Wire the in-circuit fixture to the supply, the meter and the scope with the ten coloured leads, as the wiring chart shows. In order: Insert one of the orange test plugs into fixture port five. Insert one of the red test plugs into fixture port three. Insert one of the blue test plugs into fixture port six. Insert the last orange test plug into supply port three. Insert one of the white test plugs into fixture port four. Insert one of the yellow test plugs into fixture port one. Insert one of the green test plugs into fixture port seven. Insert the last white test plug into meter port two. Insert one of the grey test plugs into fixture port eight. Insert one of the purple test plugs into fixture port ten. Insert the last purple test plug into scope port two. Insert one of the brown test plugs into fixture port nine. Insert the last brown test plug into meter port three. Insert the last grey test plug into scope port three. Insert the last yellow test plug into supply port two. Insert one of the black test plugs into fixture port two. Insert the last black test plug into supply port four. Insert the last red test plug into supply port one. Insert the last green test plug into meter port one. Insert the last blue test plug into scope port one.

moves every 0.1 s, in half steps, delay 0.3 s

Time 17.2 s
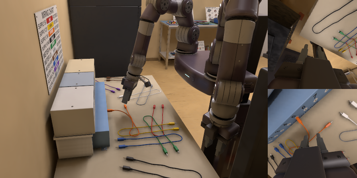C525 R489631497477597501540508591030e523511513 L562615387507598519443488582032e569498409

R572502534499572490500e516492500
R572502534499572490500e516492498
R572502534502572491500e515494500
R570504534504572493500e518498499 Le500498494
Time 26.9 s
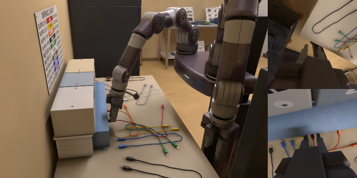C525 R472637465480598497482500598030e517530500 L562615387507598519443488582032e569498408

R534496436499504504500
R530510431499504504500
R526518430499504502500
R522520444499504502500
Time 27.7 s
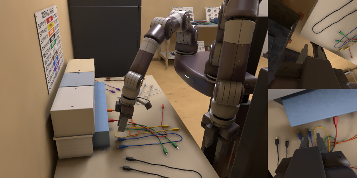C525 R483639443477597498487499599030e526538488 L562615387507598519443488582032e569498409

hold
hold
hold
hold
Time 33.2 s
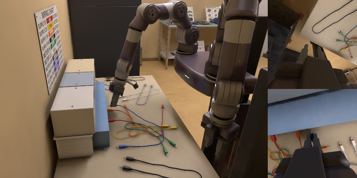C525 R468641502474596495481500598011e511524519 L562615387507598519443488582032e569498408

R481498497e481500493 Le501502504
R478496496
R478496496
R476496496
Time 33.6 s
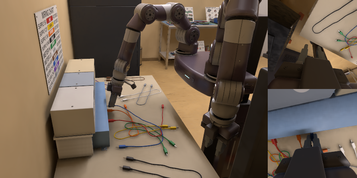C525 R465641501475597495481500598011e508524519 L562615387507598519443488582032e569498409

R474496495
R476498496
L499498502
R489498499
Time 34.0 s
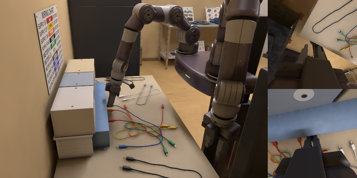C525 R463641501475597496481500598011e505524518 L563615387507598519443488582032e569498409

R496498499
R498498501
hold
hold
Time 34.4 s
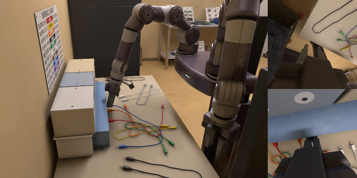C525 R463641501475597495481500598011e506524518 L562615387507598519443488582032e569498409

hold
R500498500499500502519
R502498501
hold
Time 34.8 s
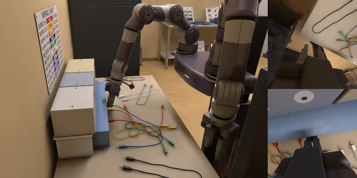C525 R463641501474597495481500598011e506524518 L562615387507598519443488582032e569498409

R503498503500500500500
hold
hold
hold
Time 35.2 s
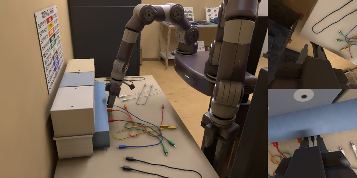C525 R463641501474596495482500598030e507524518 L562615387507598519443488582032e569498409

hold
R505492503
R509482504
R516472506500502500500
R523466508499508498500
R530466510499520496500
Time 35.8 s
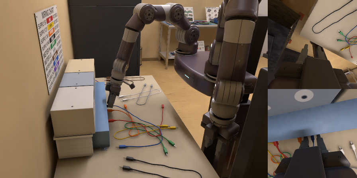C525 R464640501474596495482500598030e508522519 L562615387507598519443488582032e569498409

R531474514499532496500
R530490517500546494500
R531502520500560492500
R529510523500570494500
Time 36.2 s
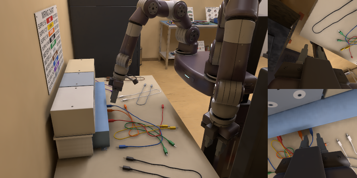C525 R468633502475597497492501600030e511517519 L562615387507598519443488582032e569498409

R529514523503572495500
R529514523504572499500e505516488
R529514523504572501500e503516487
R527516523505572505500e506518490 Le499500498
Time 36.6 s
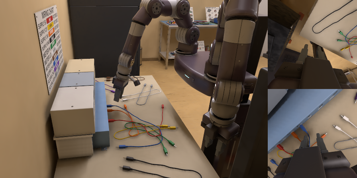C525 R475635507481598510543499590030e515518518 L562615387507598519443488582032e569498409

R527514522508570506500e503520489
R524512520508562506500
R519512517506550507500
R514510513504532505500
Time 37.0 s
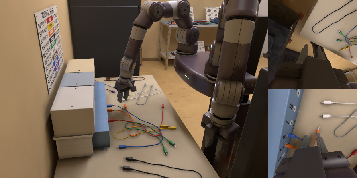C525 R481638512488597523584498555030e516521516 L562615387507598519443488582032e569498409

R510506507503518503500
R505502505501508502500
hold
R501498502500500500500
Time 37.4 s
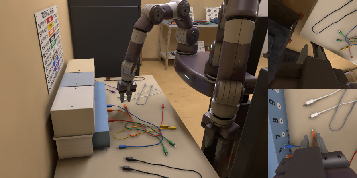C525 R484640514491595529595500531030e516524515 L562615387507598519443488582032e569498409

hold
hold
R499516502
R497532505
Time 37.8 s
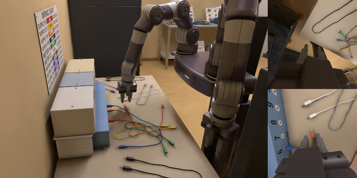C525 R484641514491595530596500529030e516524515 L562615387507598519443488582032e569498409

R499534504
R501526504
R503518503
R502512501
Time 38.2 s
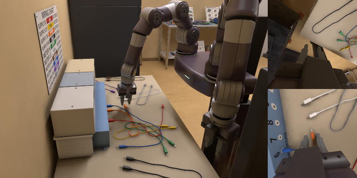C525 R484646514491595530596500529030e515529514 L562615387507598519443488582032e569498409

R502510501
R501508502
hold
hold
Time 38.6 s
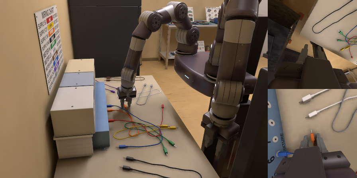C525 R484650515491595530596500529030e514532514 L562615387507598519443488582032e569498409

R502498501500500500470
hold
hold
hold
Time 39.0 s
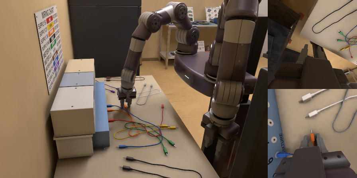C525 R484650515491595530596500529013e514533514 L562615387507598519443488582032e569498409

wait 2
R501490502
R501480502
R502466499500498500500
R501452498500494500500
